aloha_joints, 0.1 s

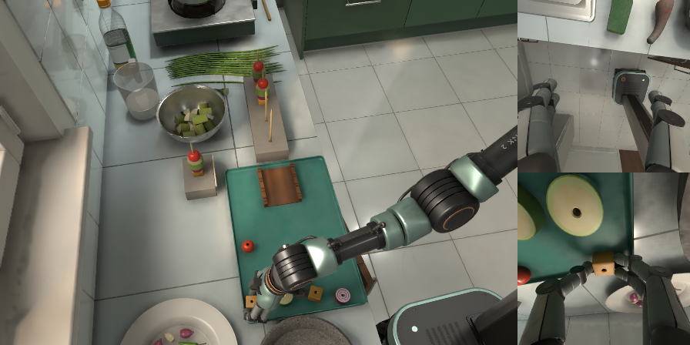R joints 43 -10 43 -17 -66 -65, 705 -160 28, 36 -10 -93, 27 96 0, 29, tips 0 -23 146, 12 23 146, -12 23 147. L joints -21 136 122 -60 49 -61, 411 363 278, 0 0 -100, 0 -100 0, 126, tips 0 75 145, 12 -74 147, -12 -74 147. Torso joints 775. Base. Camera 734 153 1014, -10 -56 -82, -97 23 -3
[-0.361, 2.373, 2.131, -1.041, 0.854, -1.059, 1.00, 0.000, 0.075, 0.145, 0.012, -0.074, 0.147, -0.012, -0.074, 0.147, 0.750, -0.177, 0.756, -0.292, -1.159, -1.128, 0.23, 0.000, -0.023, 0.146, 0.012, 0.023, 0.146, -0.012, 0.023, 0.147, 0.775, 0.000, 0.000, 0.000]

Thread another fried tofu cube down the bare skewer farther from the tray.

[-0.361, 2.373, 2.131, -1.041, 0.854, -1.059, 1.00, 0.000, 0.075, 0.145, 0.012, -0.074, 0.147, -0.012, -0.074, 0.147, 0.748, -0.177, 0.763, -0.291, -1.163, -1.129, 0.09, 0.000, -0.020, 0.146, 0.012, 0.019, 0.146, -0.012, 0.020, 0.147, 0.775, 0.000, 0.000, 0.000]
